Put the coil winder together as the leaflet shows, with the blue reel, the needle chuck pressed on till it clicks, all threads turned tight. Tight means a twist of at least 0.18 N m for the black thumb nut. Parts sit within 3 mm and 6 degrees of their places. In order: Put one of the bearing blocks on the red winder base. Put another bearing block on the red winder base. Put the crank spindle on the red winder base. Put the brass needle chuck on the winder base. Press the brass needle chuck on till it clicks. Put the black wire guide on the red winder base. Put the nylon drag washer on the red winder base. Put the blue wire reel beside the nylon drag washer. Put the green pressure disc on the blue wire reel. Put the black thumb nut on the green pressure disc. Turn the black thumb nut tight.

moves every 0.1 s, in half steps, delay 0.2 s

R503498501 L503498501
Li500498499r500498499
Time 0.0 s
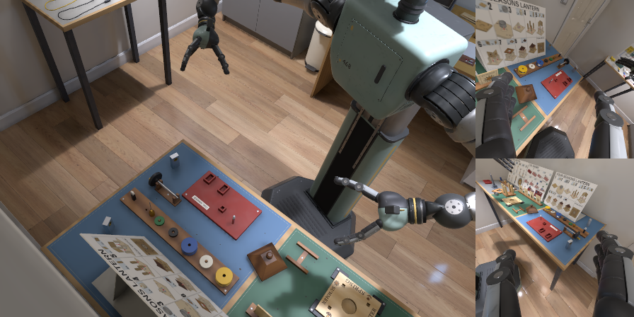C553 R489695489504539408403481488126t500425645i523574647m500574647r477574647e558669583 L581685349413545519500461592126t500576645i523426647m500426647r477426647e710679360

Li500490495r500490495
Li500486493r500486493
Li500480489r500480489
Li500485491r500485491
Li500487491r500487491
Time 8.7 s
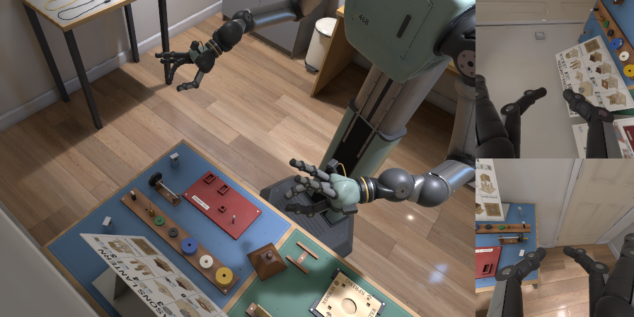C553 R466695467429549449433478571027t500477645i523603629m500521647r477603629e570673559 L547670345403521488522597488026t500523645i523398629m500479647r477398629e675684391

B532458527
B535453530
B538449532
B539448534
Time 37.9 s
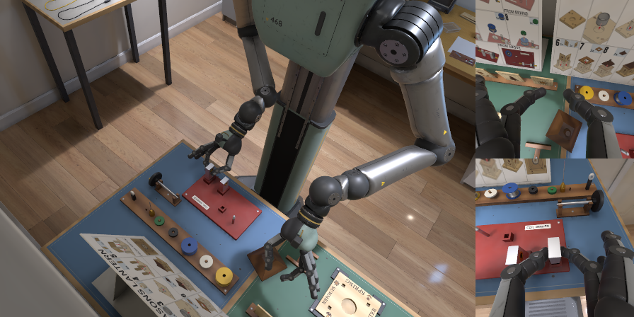C553 R500746418449567446425495566009t500485644i523580645m500512646r477580645e527680529 L546716321460571442418500557027t500523645i523397629m500479647r477397629e650674395

hold
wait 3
R500500500
R500502500501502502500
R501504502
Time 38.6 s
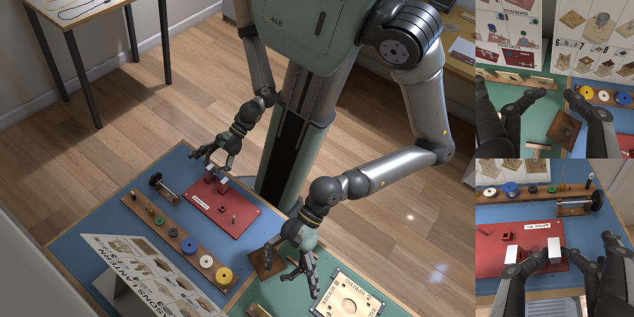C553 R500747418449567446425495566009t500485644i523580645m500512646r477580645e527680528 L546716321460571442418500557027t500523645i523397629m500479647r477397629e650674395

R501504502
R499508503
R499512503
R499514503
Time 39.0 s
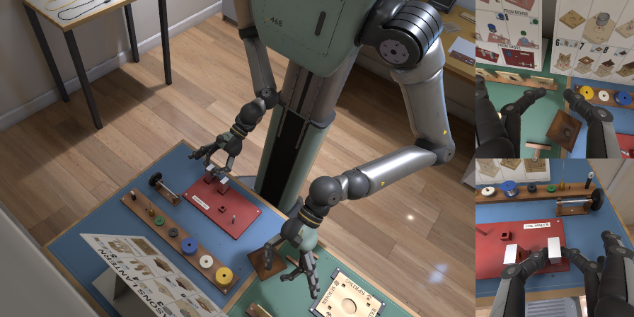C553 R500748418448567447425494566009t500485644i523580645m500512646r477580645e528680527 L546716321460571442418500557027t500523645i523397629m500479647r477397629e650674395

R498514501
hold
R501502502
hold
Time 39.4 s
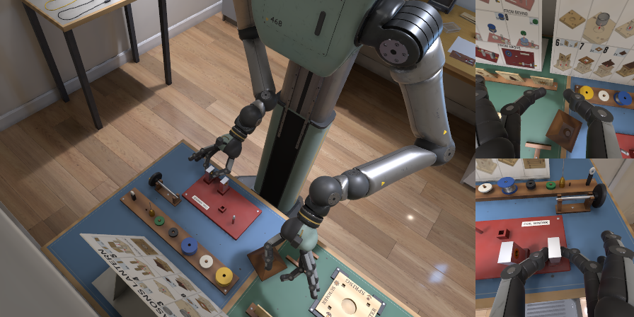C553 R499751418448566447425494566009t500486644i523580645m500512646r477580645e528680527 L546716322460571442418500557027t500523645i523397629m500479647r477397629e650674395

hold
Rt500512495m500479490
Rt500499500m500499500
Rm500501500
Rt500499500
hold
Rt500499500m500500499
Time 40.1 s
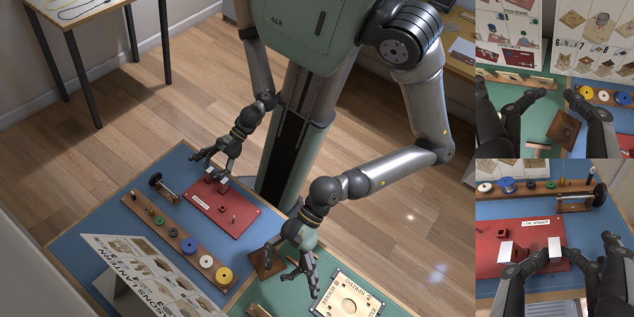C553 R500751418448567447425494566013t500484644i523580645m500515647r477580645e528681527 L546716322460571442418500557027t500523645i523397629m500479647r477397629e650674395

Rt500498500m500501500
Rt500497500
Rm500501500
Rt500500499
R500496504t500502500
R504490507t500501500i500510494m500502500r500510494
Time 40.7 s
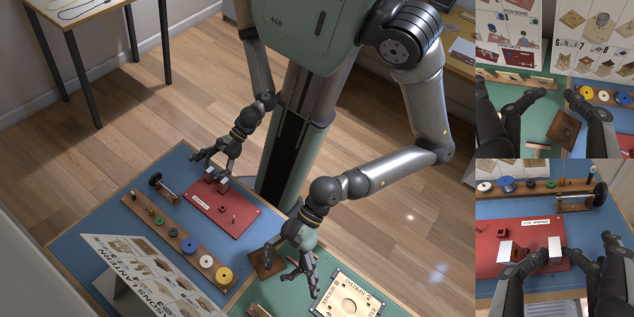C553 R500751418448567447425494566017t500481644i523580645m500516647r477580645e528681527 L546716321460571442418500557027t500523645i523397629m500479647r477397629e650674395

R508482511t500499501i500514492r500514492
R514470517i500514492r500514492
R513458520t500498501i500513491r500513491
R506448519e500486525
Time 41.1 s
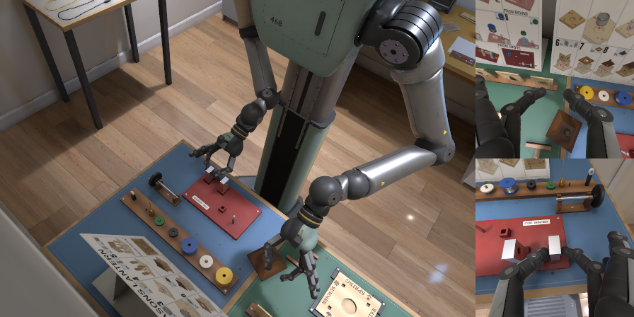C553 R502747420448567447425494566019t500482644i523592638m500518647r477592638e529679529 L546716321460571442418500557027t500523645i523397629m500479647r477397629e650674395

R484448513499500498500i500507494
R455454504497498499500r500504496
R424468494497498499500i500503497r500503497
R398484488498498496500r500503497
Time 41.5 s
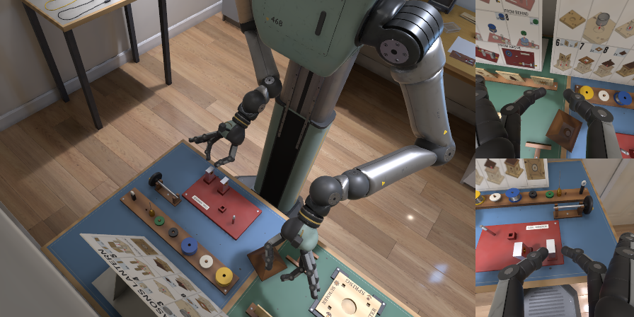C553 R498736422448567446425495566020t500480645i523600631m500518647r477600632e527677534 L546716322460571442418500557027t500523645i523397629m500479647r477397629e650674395

R385496485498498496500i500502498
R382500485i500504497
R391504484499498498500e404496500
R409512488498496496500i500502498e414492501
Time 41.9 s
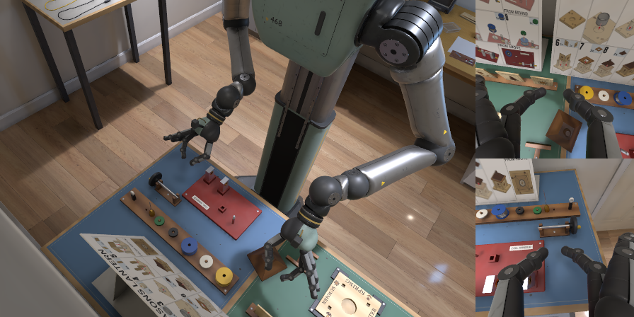C553 R474735419450567445424497565020t500480645i523600631m500518647r477599632e509678535 L546716322460571442418500557027t500523645i523397629m500479647r477397629e650674396

R433516494e441492500
R460516497e467496498
R479510500r500504496
hold
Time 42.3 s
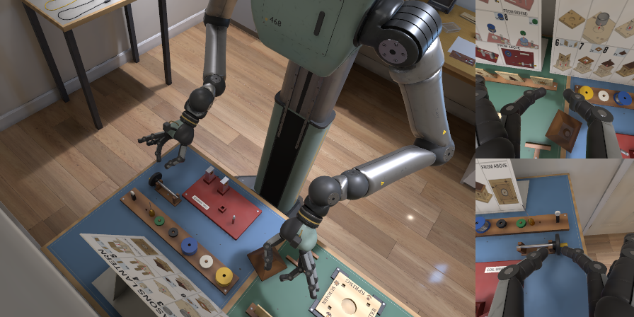C553 R459737417452567444423499564020t500480645i523603629m500518647r477599632e497677535 L546716322460571442418500557027t500523645i523397629m500479647r477397629e650674396

R501500502
hold
hold
hold
hold
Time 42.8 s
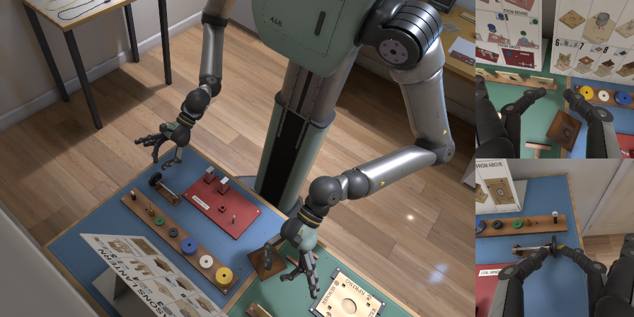C553 R458738416452567443423499564020t500480645i523602629m500518647r477599632e495677534 L546716322460571442418500557027t500523645i523397629m500479647r477397629e650674395

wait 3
R503498501
hold
R503498501
hold
hold
R496506497
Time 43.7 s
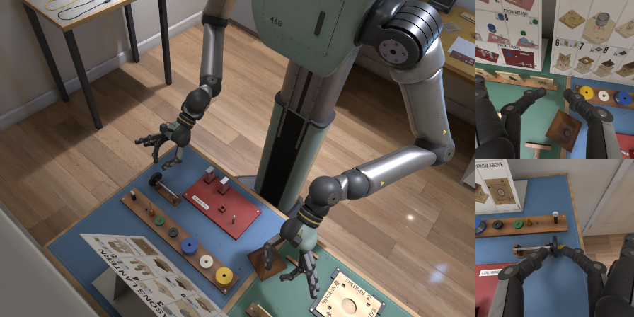C553 R458738416452567443423499564020t500480645i523602629m500518647r477599632e495677534 L546716322460571442418500557027t500523645i523397629m500479647r477397629e650674395

R493512492
R489520488497500499500
R487530484
R486530483
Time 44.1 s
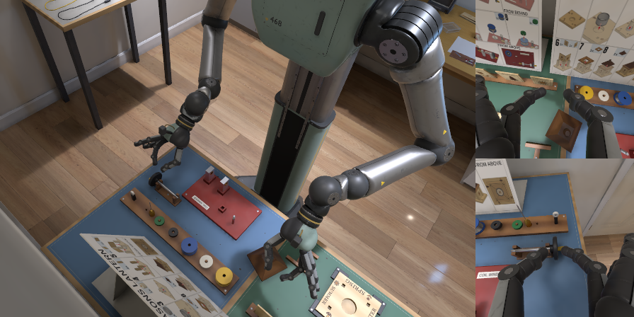C553 R457741414452567443423500564020t500480645i523602629m500518647r477599632e495678532 L546716322460571442418500557027t500523645i523397629m500479647r477397629e650674395

R488526486
R491516491
R496508497
hold
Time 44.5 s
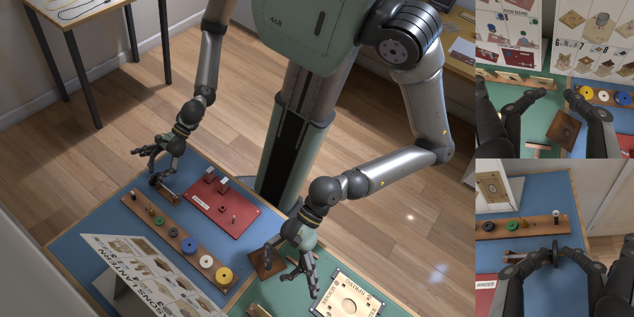C553 R454747411452567443423500564020t500480645i523602629m500518647r477599632e495680529 L546716321460571442418500557027t500523645i523397629m500479647r477397629e650674395

R501500502
hold
hold
Rt500503500m500497500r500503497 L491502509500502500500t500501500m500499500
Rt500505500m500495500 L478508519502508499500
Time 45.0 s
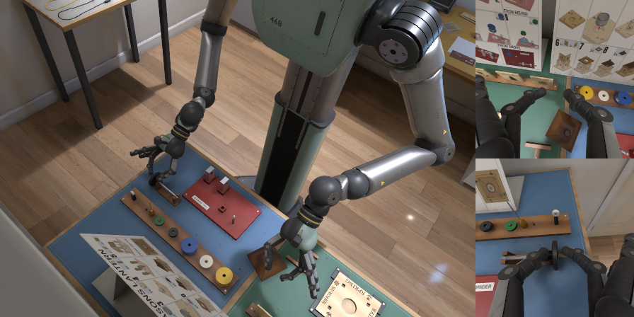C553 R454747411453567443423500564020t500480645i523602629m500518647r477599632e495680528 L546716322460571442418500557027t500523645i523397629m500479647r477397629e650674396

L456514533501516497500
Rt500505500m500495500 L435520544501522497500e470516487
Rt500505500m500495500r500504496 L422528557503528496500e460520485
Rm500495500 L409532563503532496500e449524487
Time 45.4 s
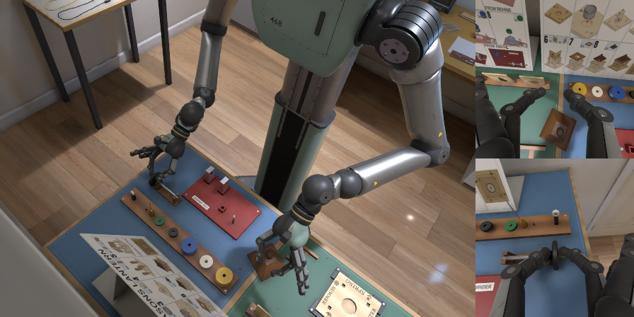C553 R454747411452567443423500564012t500484645i523602629m500514647r477598633e495680528 L539718327456572446423501564028t500524645i523397629m500478647r477397629e648675395

Rt500502500m500499500 L408532566501534497500e444524490
Rt500509496i500498502m500485493r500503497 L407532567501534497500e441524491
R501496502t500518490i500494505m500471483r500500499 L407532567501534497500e438522491
R501492502t500525485m500462474r500497502 L407532564499534498500e436520492
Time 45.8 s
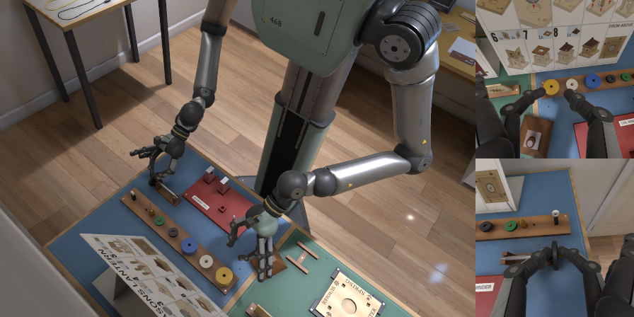C553 R454747411452567443423500564006t500487645i523602629m500511647r477598633e495680528 L516727342446574460442503582029t500524645i523397629m500478647r477397629e634682392

R501486502i500494505m500464476r500496503 L407532564500534500500e434518493
R501478502i500494505m500464476r500496503 L410532565501534502500e433516494
R503468505t500524487i500494505r500498501 L408532566499534503500e428512494
R506464511t500523487i500493505r500499500 L408532566497534504500e426510495
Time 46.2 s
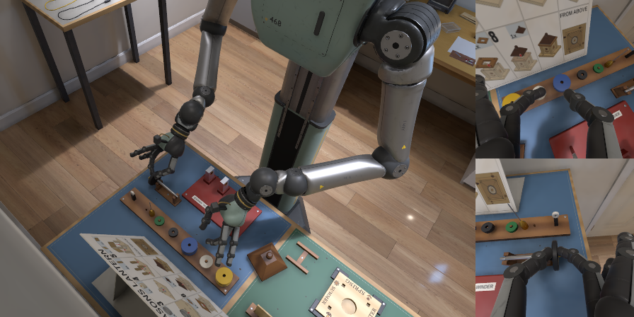C553 R454745411453567443423500564003t500489644i523596635m500510646r477590639e494680528 L496734356438574474465503594029t500524645i523397629m500478647r477397629e619686390

R516470525 L410532565497534504500e424506494
R526478543 L412532564497532504500e420502496
R539490563i500498501r500503498e508468553 L420528558498530505500e423498497
R549500578i500497501e514462559 L431524549498526505500e432496496
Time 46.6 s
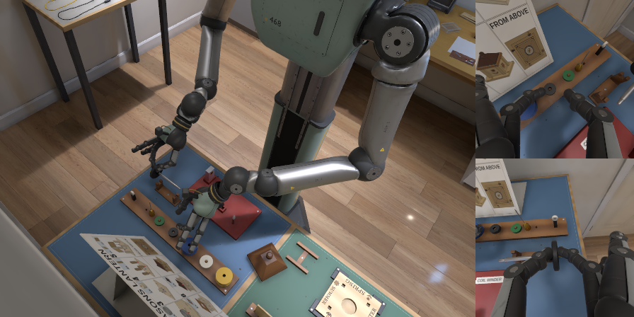C553 R456739415453567443423500564003t500489644i523589640m500510646r477585642e494678532 L477741368433573488487505599029t500524645i523397629m500478647r477397629e607687389

R553506585 L451518536497518504500
R554508582i500496502 L470510521499510503500
R550508562501502502500i500494503 L489502508501506502500
R543506540 L499498503500502500500
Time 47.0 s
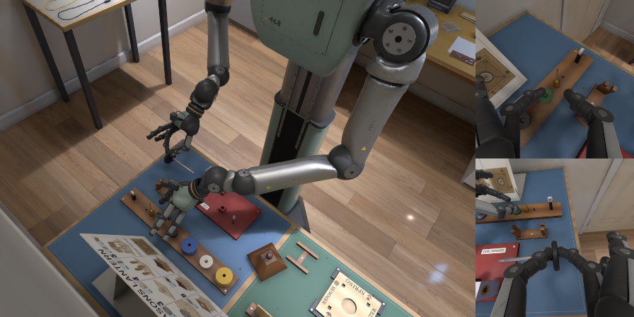C553 R466739432453567443423500564003t500489644i523586641m500510646r477585643e497669545 L463747378430571498503506600029t500524645i523397629m500478647r477397629e592686389

R532504517
R523502501i500496502
R516502496
R510500497
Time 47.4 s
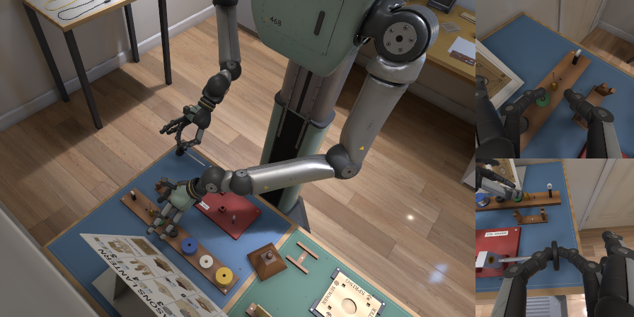C553 R474741439452567443423499564003t500489644i523580644m500510646r477585643e503665551 L462747379429571499505506600029t500524645i523397629m500478647r477397629e590686389

R506498499
hold
hold
hold
